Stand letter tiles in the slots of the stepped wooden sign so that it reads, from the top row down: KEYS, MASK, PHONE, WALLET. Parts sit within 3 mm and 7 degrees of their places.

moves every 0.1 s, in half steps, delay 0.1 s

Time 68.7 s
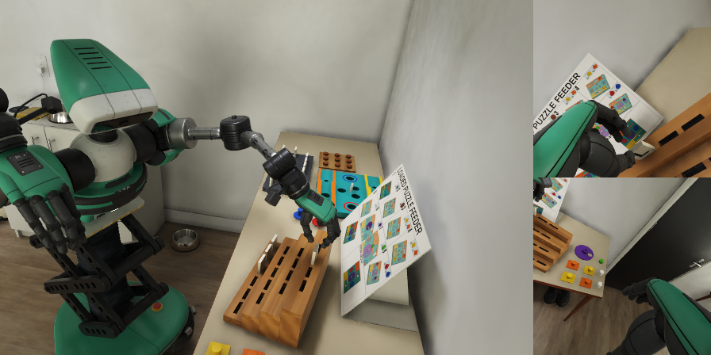C529 R416596370500600499586499449096t515488623i521606624m504606625r487607622l472604602e322591388 L541642429510599507407507536020t515471624i524436625m506436625r490460566l478461560e482608513

hold
L498514499500498500500
L498528499500496500500t500497500i500502500m500502500
L498534499499496502500t500495500i500505500m500505500e502508501
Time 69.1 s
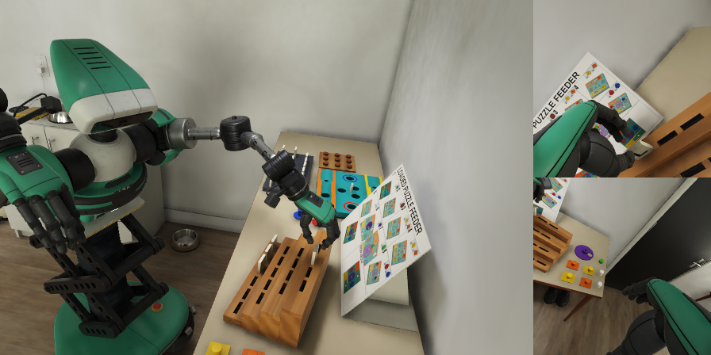C529 R416596370500600499586499449096t515488623i521606624m504606625r487607622l472604602e322590388 L541645429510599507406507534019t515470624i524436625m506436625r490460566l479461560e482609513

L498530499
L498520499t500496500i500505500m500505500
L499512502t500496500i500505500m500505500
Lt500496500i500505500m500505500
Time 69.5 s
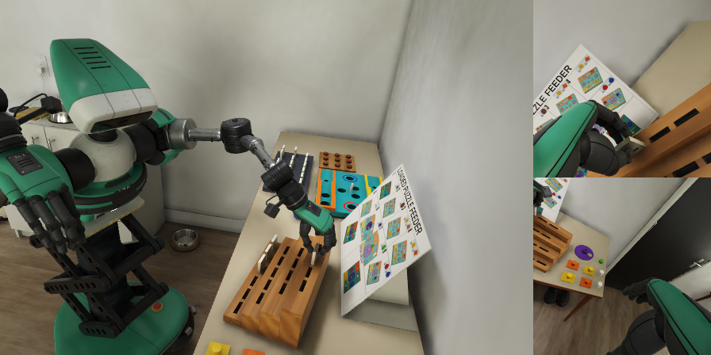C529 R416596370500600499586499449096t515488623i521606624m504606625r487607622l472604602e322590388 L540650428509599507406507534007t515465624i524443625m506443625r490460566l479461560e483611514

Li500505500m500505500
L500500500t500496499i499502499m500501499
Lt501490496i498503498m500503497r500500498l500500498
Lt502485494i498505497m500505496r500500497
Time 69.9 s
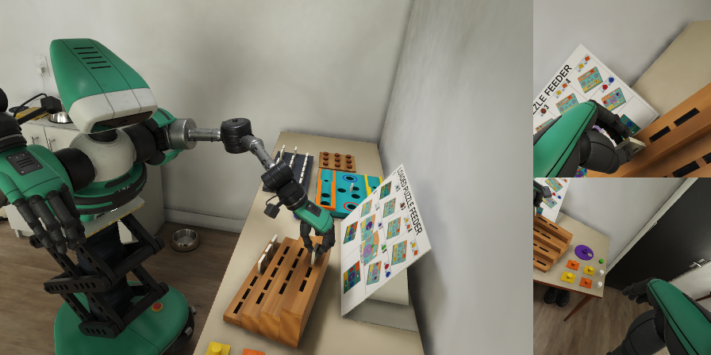C529 R416596370500600499586499449096t515488623i521606624m504606625r487607622l472604602e322590388 L540650429509599507406506533005t515464624i524444625m506444625r490460566l479461559e483611514

Lm500506497r500500497l501500497
Lt501487496i499507498r500500497
Lr500500497l501500498
L500496500r500500497l500500498
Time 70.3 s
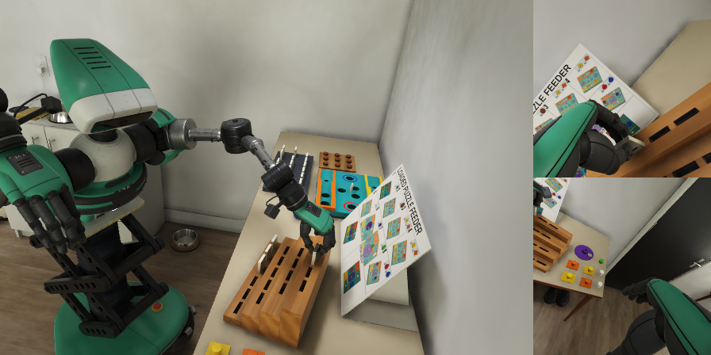C529 R416596370500600499586499449096t515488623i521606624m504606625r487607622l472604602e322590388 L540650429509599507406506534003t515463624i524444625m507444625r490460562l479461556e483611514

L500476500r500500497l500500498
L497452501
L490428501m499507497r500499497l500499498
L477420500501500498500
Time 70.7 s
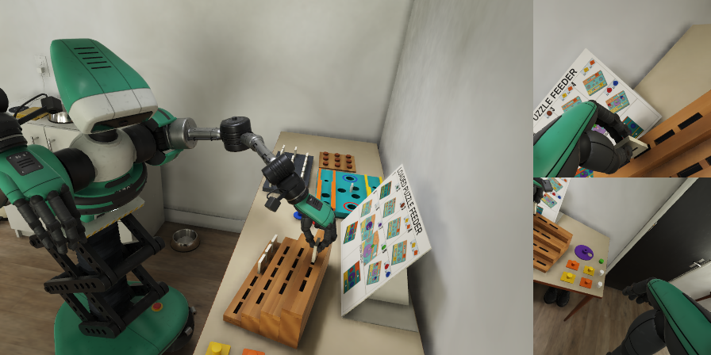C529 R416596370500600499586499449096t515488623i521606624m504606625r487607622l472604602e322590388 L540641429509599507406506534003t515463624i524444625m506444625r491460559l479460554e482607513

L451450501e495466513
L426492504r499499499l500499498e505482528
L411528506e510500534
L405548505500502500500e511506529
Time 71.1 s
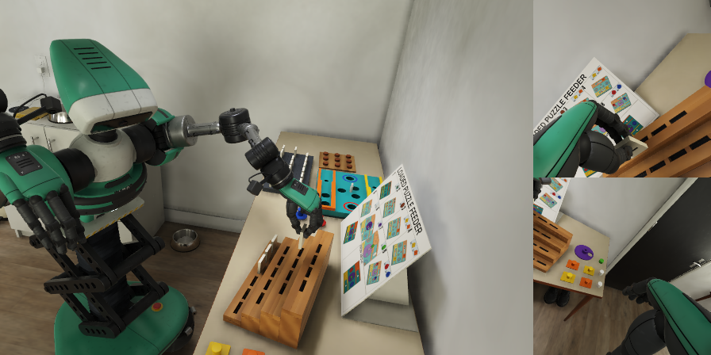C529 R416596370500600499586500449096t515488623i521606624m504606625r487607622l472604602e322591388 L526637429510599507406508534003t515463624i524444625m506444625r490459557l478459551e482603518

L405566505502502501500m500506497r500499499
L412578504502502501500
L425588503502502501500
L441594503
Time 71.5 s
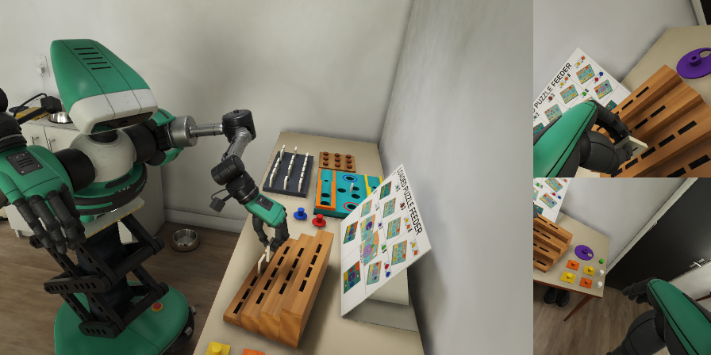C529 R416596370500600499586499449096t515488623i521606624m504606625r487607622l472604602e322591388 L508653430512599507407508535003t515463624i524445625m506444625r490458556l478459551e484608521

L463584504e505528496
L483566502
L495536501
hold
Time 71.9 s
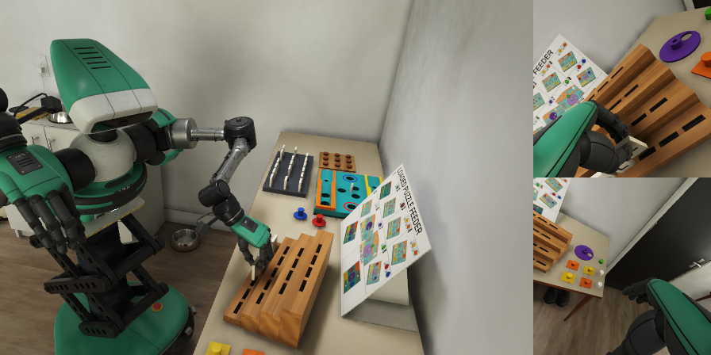C529 R416596370500600499586499449096t515488623i521606624m504606625r487607622l472604602e322590388 L503667430511599508407508535003t515463624i524445625m506444625r490458556l478459551e485613520

hold
hold
L500506500497502501500
L500510500494502503500
L500508500
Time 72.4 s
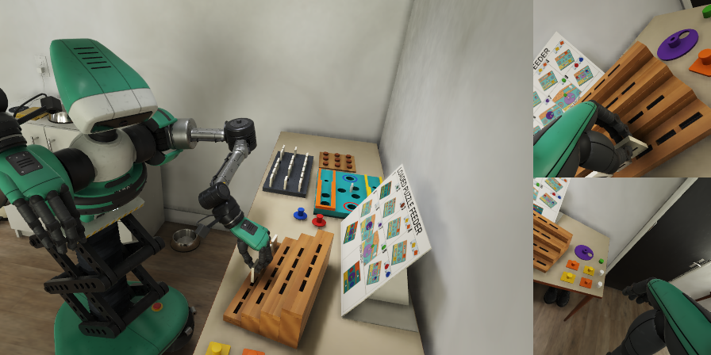C529 R416596370500600499586499449096t515488623i521606624m504606625r487607622l472604602e322590388 L503668430510599505407507536003t515463624i524445625m506444625r490458556l478459551e486614521

hold
L498500499
hold
hold
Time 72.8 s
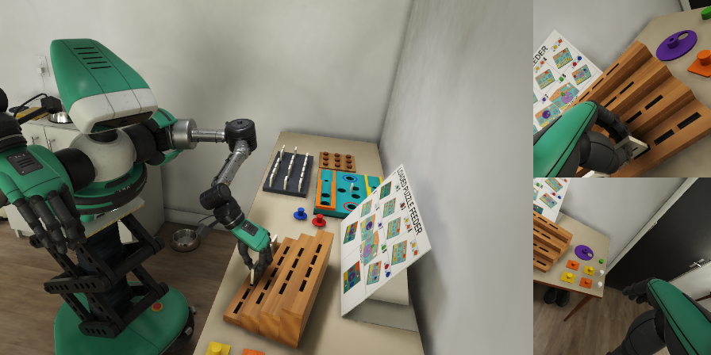C529 R416596370500600499586499449096t515488623i521606624m504606625r487607622l472604602e322590388 L503668430510599505407507536003t515463624i524445625m506444625r490458556l478459551e486614521

hold
L499504502
L499510502497500501500
L499514502
L500514500
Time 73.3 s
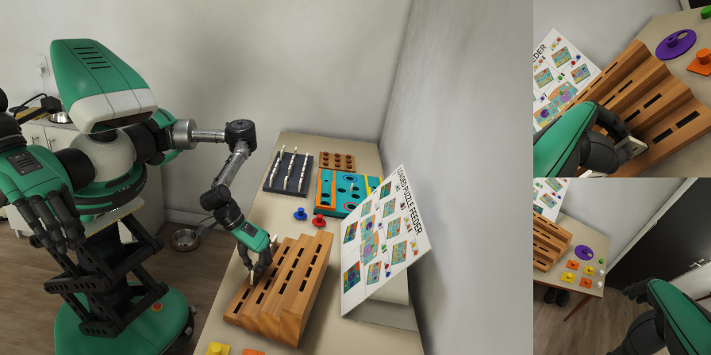C529 R416596370500600499586499449096t515488623i521606624m504606625r487607622l472604602e322590388 L502670430509600504407507536003t515463624i524445625m506444625r490458556l478459551e486615522

L500516500
L500516500
L499510502
hold
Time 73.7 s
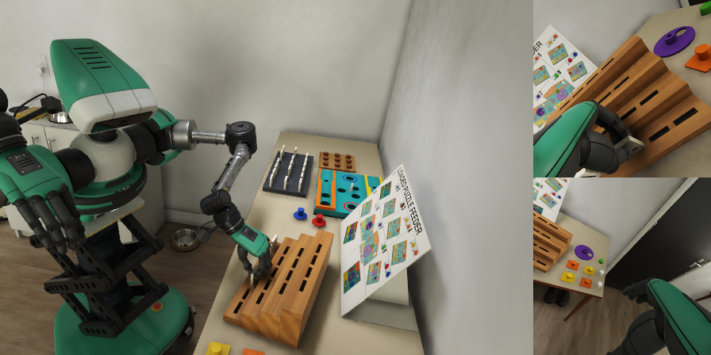C529 R416596370500600499586499449096t515488623i521606624m504606625r487607622l472604602e322590388 L503673430509600503407508536003t515463624i524445625m506444625r490458556l478459551e486617522

hold
hold
Lt501493498i499503499m500503499
L499502502t501500500i500501500m500501500
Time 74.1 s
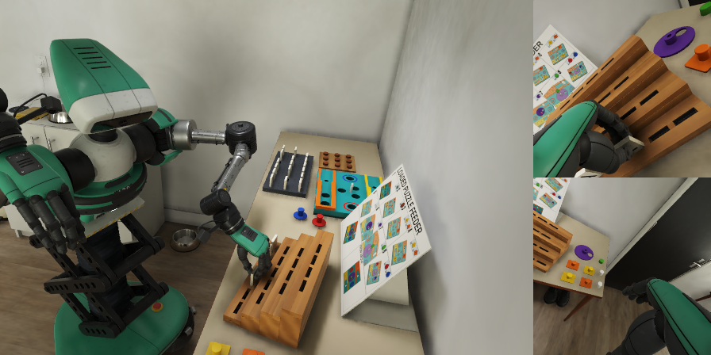C529 R416596370500600499586499449096t515488623i521606624m504606625r487607622l472604602e322590388 L502673430509600503407508536004t515463624i524444625m507444625r490458556l478459551e486617522

Lt500501500i500499500m500499500
Lt500502500i500498500m500498500
Lt500502500i500497500m500497500
Lt500502500
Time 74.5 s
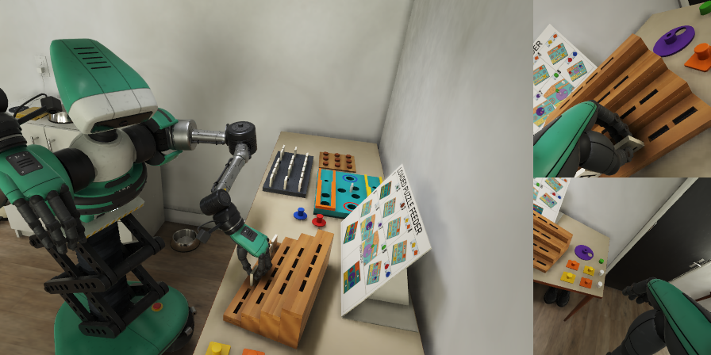C529 R416596370500600499586499449096t515488623i521606624m504606625r487607622l472604602e322590388 L502673430509600504407507536008t515465624i524442626m507443625r490458556l478459551e486617522

L500494500i500498500m500497500
L500478500
L500458504t500501500i500497500m500497500r500501502l500501501e498476503
L500446523t500504500i500495500m500496501r500501504l500501503
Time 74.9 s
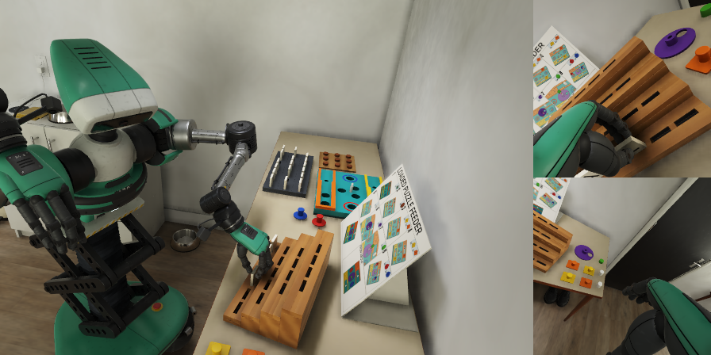C529 R416596370500600499586500449096t515488623i521606624m504606625r487607622l472604602e322590388 L502669430509600504407507536012t515467624i524440626m507439625r490458557l478459551e486615522

L503444546l501502506
L509460577m500498500r500501506
L511480601502498501500l500500503
L512490611r500500504l500500503e497498605
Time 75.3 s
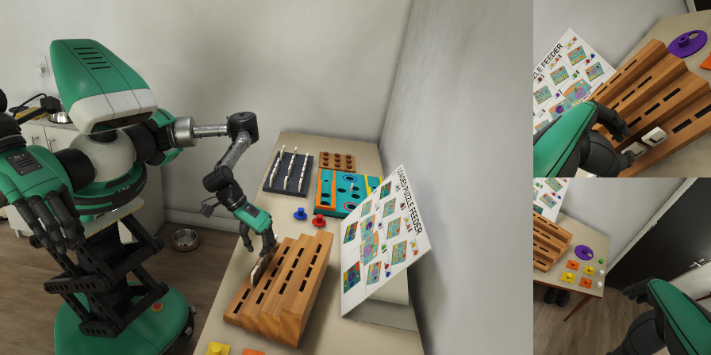C529 R416596370500600499586499449096t515488623i521606624m504606625r487607622l472604602e322591388 L504661445510599504407508535020t515470624i524436626m507436625r490460563l479461557e487612538

L511492613502496501500r500500502l500500502e489498611
L511492613r500500502e480502611
L513492614502496501500l500500501
L513492614502496501500
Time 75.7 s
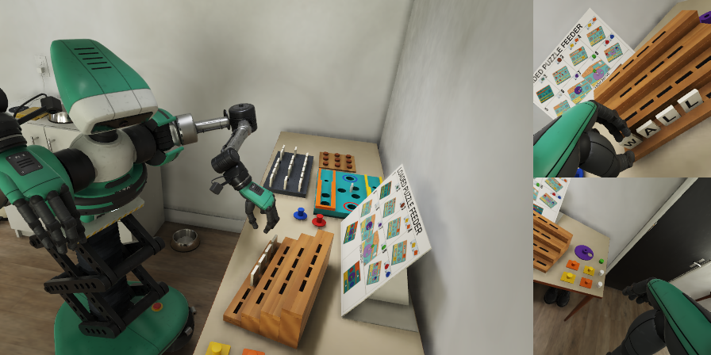C529 R416596370500600500586499449096t515488623i521606624m504606625r487607622l472604602e322591388 L506659469509599504406508533020t515470624i524436626m507436625r490460566l478461559e483613561

L514492612503496499500
L514494612503494499500
L512494611502494501500
L512494611502494501500
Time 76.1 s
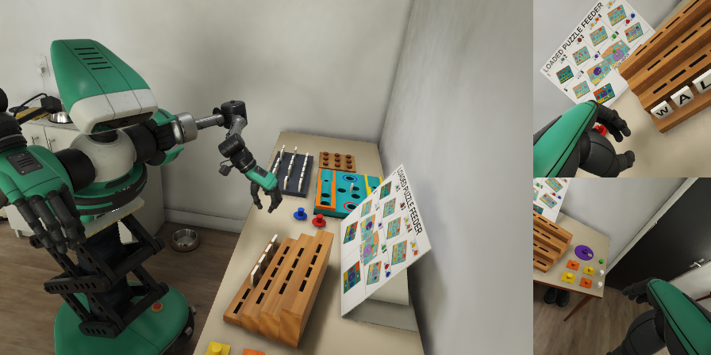C529 R416596370500600499586499449096t515488623i521606624m504606625r487607622l472604602e322591388 L509658493510599505405508530020t515470624i524436626m507436625r490460566l478461559e472618583

L514494612502494501500
L513494614502494501500
L512494611503496499500
L514496612503496499500
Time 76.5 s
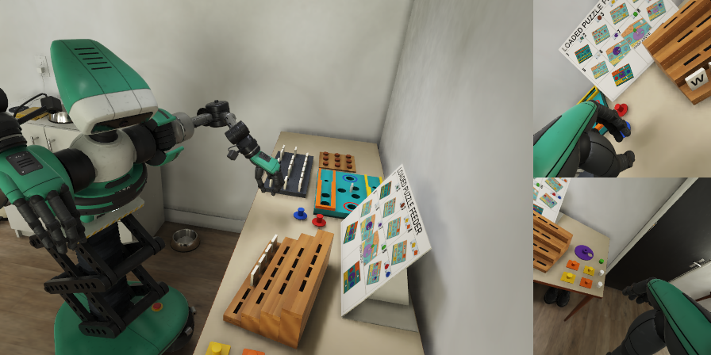C529 R416596371500600499586499449096t515488623i521606624m504606625r487607622l472604602e322591388 L512656517510599506404508526020t515470624i524436626m507436625r490460566l478461559e453625600

Re501500498 L512496611502494501500e412538544
L514496612502494501500e416540532
L514496612501494498500e419534525
L514498612e423530518
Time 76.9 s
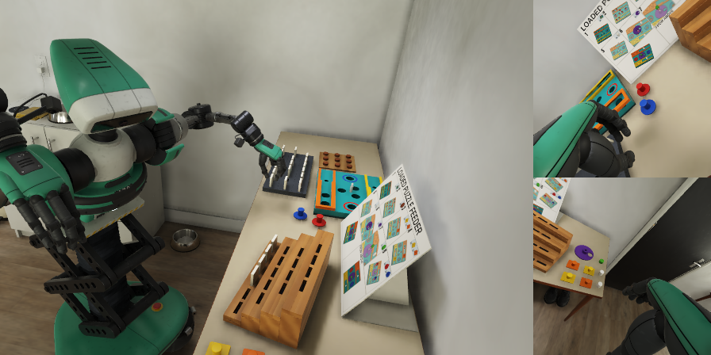C529 R416596371500600499586499449096t515488623i521606624m504606625r487607622l472604602e322591388 L514656541509599507403508522020t515470624i524436626m507436625r490460566l478461559e435632607

L512496611502496501500e432524514
L514496612502496501500e443520506
L514498612502496501500e449520505
L513498614501496498500e459520499
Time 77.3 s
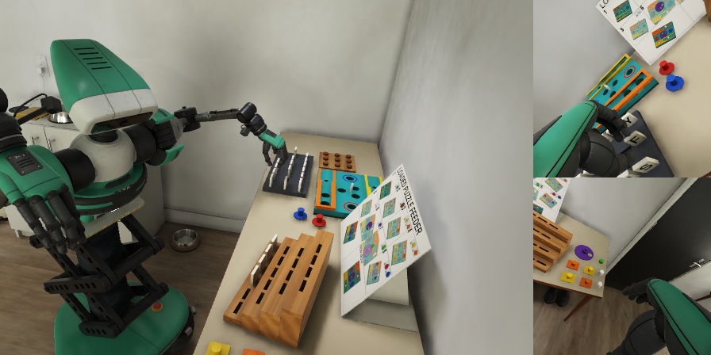C529 R416596370500600499586499449096t515488623i521606624m504606625r487607622l472604602e322591388 L517655565509599508402507520020t515470624i524436626m507436625r490460566l478461559e422637609

L512500611
L512514599
L508528581502498501500
L506542550e480512498
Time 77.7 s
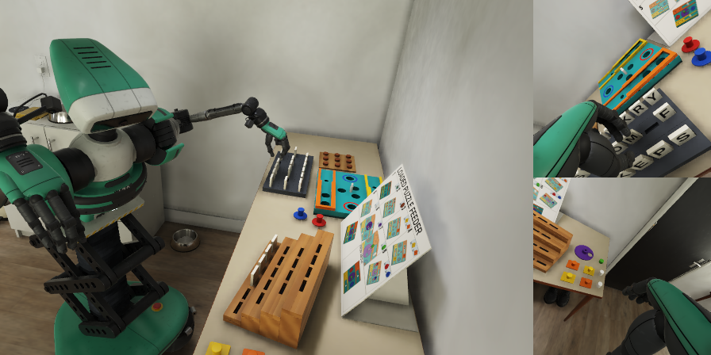C529 R416596371500600499586499449096t515488623i521606624m504606625r487607622l472604602e322591388 L519658587509599508402507519020t515470624i524436626m507436625r490460566l478461559e415639609

L504550521e486516496
L501534505e489508498
L499510502
hold
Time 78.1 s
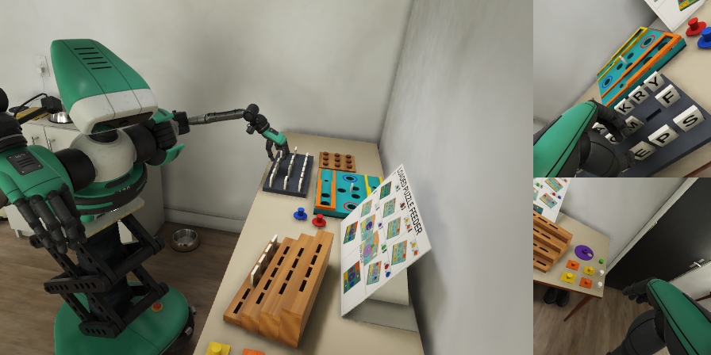C529 R416596371500600499586499449096t515488623i521606624m504606625r487607622l472604602e322591388 L520665589509599509402507518020t515470624i524436626m507436625r490460566l478461559e413641609

hold
L501510498
L501522498
L500526500
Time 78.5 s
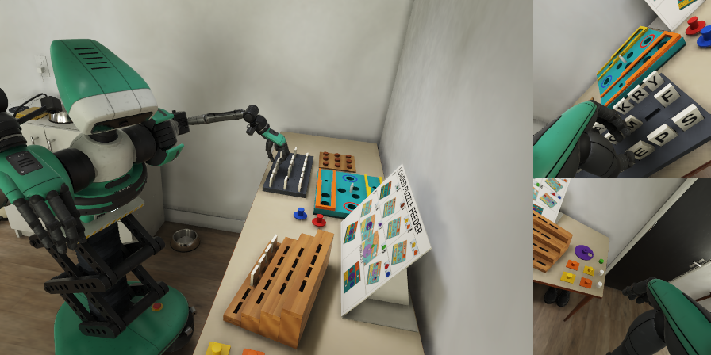C529 R416596370500600499586499449096t515488623i521606624m504606625r487607622l472604602e322591388 L520667589509599509402507518020t515470624i524436626m507436625r490460566l478461559e413641609

L500524500498500499500t500497500i500504500m500502500
L500524500t500495500i500506500m500505500
L500522500t500495500i500506500
L500518500t500495500i500506500m500505500
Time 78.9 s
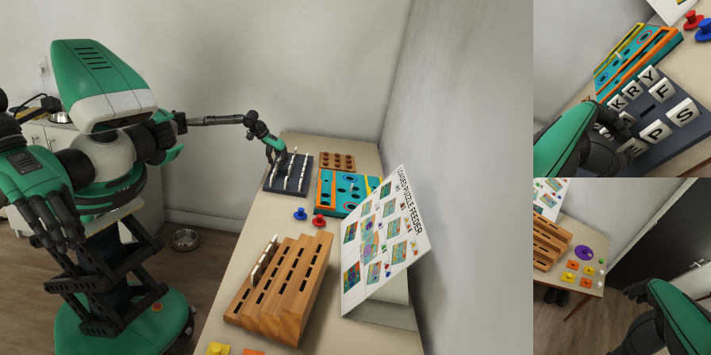C529 R416596370500600499586499449096t515488623i521606624m504606625r487607622l472604602e322591388 L520673589509599508402507518011t515466624i524441626m507440625r490460566l478461559e412641609

L500510500t500496500i500506500m500505500
Lt500495500i500507499m500505500e501506498
Lt500500499i500502499m500503500
Lt501494498i499503499m499501499
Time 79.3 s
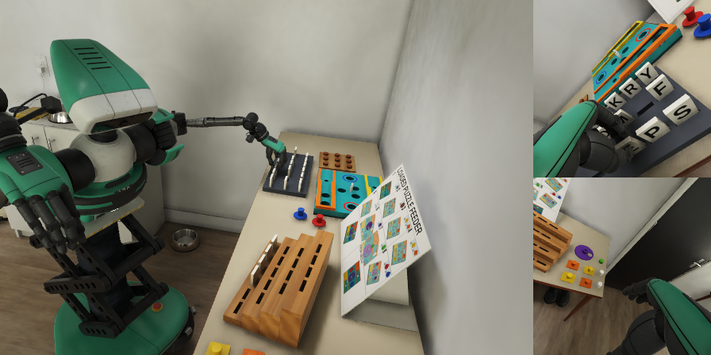C529 R416596370500600499586499449096t515488623i521606624m504606625r487607622l472604602e322591388 L520674589509599508402508518005t515465625i525446626m507444626r490460566l478461559e411642608

Lt501487496i498505498m499503498r500500497l501500497
Lt502483494i498507497m499505497
Lt502485495i498508497m500506497r500500497
Li498509497m500507497r500500497l501499498
